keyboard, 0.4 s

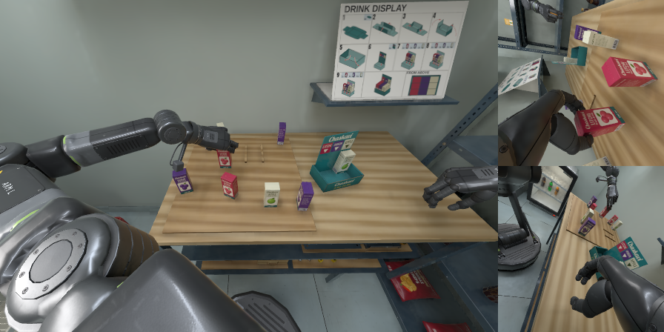R 534 410 254, 1 100 0, -94 1 34, 31, tips 15 24 124, 24 70 126, 7 70 126, -10 40 66, -22 39 60. L -102 392 492, 5 76 64, -100 -1 8, 43, tips 16 -16 124, 24 -75 126, 6 -74 125, -10 -40 58, -21 -41 53. Base. Head 35 43. Camera 544, -1 70 71, 100 2 0

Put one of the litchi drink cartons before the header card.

R> w1 x1 L> d95 r9 s15 q4 x15 ring 0 -1 -1 little 0 -1 -2
